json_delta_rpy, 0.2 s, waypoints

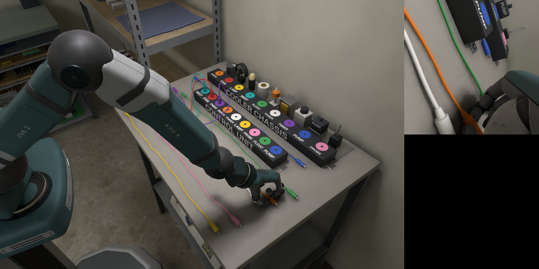R 646 -197 848, 12 -42 -90, 98 20 4, 0, tips 18 36 105, 19 57 107, 6 43 69. Base. Camera 349 -540 1537, 23 69 -69, 92 -38 -8

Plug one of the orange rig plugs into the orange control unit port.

{"arm": {"position": {"x": -0.1, "y": 0.5, "z": 0.3}, "rotation": {"roll": -0.1, "pitch": 0.2, "yaw": 0.0}, "thumb": {"thumb_x": 2.0, "thumb_y": 18.3, "thumb_z": -10.7}, "index": {"index_x": 3.9, "index_y": -18.2, "index_z": -12.3}, "middle": {"middle_x": 0.0, "middle_y": 0.0, "middle_z": -2.5}}, "base": {"forward": 0.1, "left": 0.0, "turn_left": 0.0}}
